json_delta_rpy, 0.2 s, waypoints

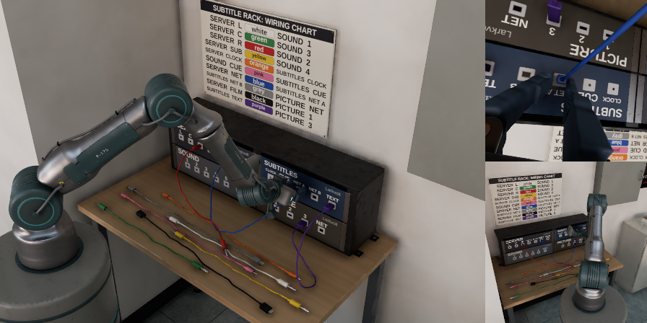R 631 -444 180, 89 -11 -44, 18 98 11, 25. Base. Camera -739 -979 1170, 76 39 -52, 46 -89 -1

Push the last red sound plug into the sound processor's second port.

{"arm": {"position": {"x": -21.5, "y": 7.7, "z": 15.4}, "rotation": {"roll": 0.3, "pitch": 1.9, "yaw": 4.0}, "grip": 0.33}}
